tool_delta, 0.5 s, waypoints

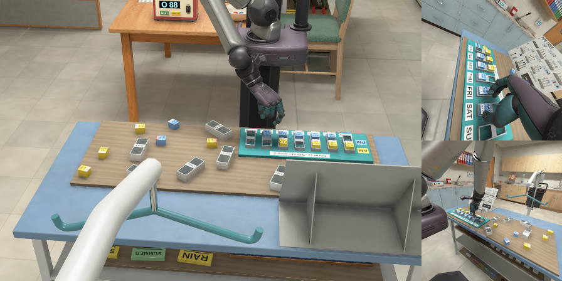R 203 939 1565, 3 100 0, 81 -2 -59, 38, tips 15 20 124, 24 74 126, 7 73 125, -10 40 65, -21 39 58. Base. Camera 1037, 0 55 83, 100 0 0

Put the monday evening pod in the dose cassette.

R438354497500498586501t500499500i500500500m500500500r500501500l500500500 B500500500
